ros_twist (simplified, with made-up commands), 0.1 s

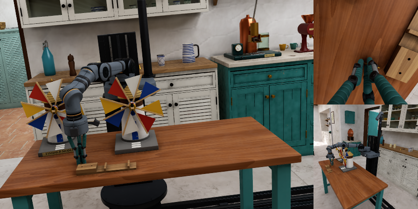R 661 -194 13, -8 -1 -100, 48 88 -4, 12. Base. Camera 2079 52 583, -97 7 -24, 9 99 -9

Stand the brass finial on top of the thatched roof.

twist: {linear: {x: -0.001, y: 0.002, z: 0.048}, angular: {x: 0.00, y: 0.00, z: 0.00}}
gripper: {position: 0.008}
cmd_vel: {linear: {x: 0.000, y: 0.000}, angular: {z: 0.00}}
